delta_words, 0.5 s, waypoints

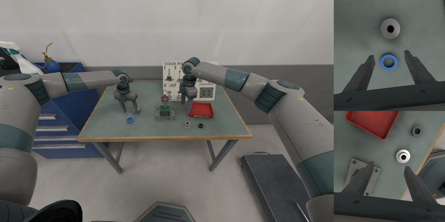R 114 506 532, 0 100 0, 27 0 -96, 72. L -246 577 564, 0 100 1, 99 0 -15, 70. Base. Head 8 45. Camera 1420, 0 71 70, 100 0 0

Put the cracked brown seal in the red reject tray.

R left 100 up 53 away 61 tipaway 0 L left 10 down 22 near 32 tipaway 0 B500500500 E500500
